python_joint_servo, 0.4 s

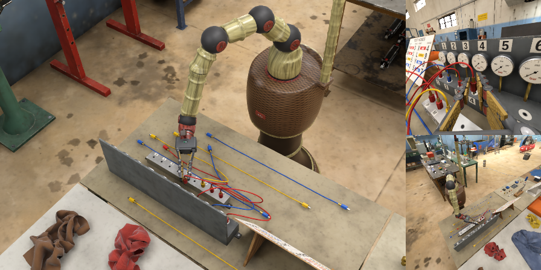R joints 15 42 38 83 119 71 16, 760 36 137, 73 65 -18, 66 -75 -2, 17. Torso joints 277. Base. Camera 1509 977 1792, -44 -48 -76, -69 72 -6
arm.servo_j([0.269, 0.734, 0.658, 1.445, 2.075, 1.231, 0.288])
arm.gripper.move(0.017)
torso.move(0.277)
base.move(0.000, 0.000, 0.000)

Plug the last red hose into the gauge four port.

arm.servo_j([0.193, 0.822, 0.673, 1.361, 2.260, 1.275, 0.237])
arm.gripper.move(0.000)
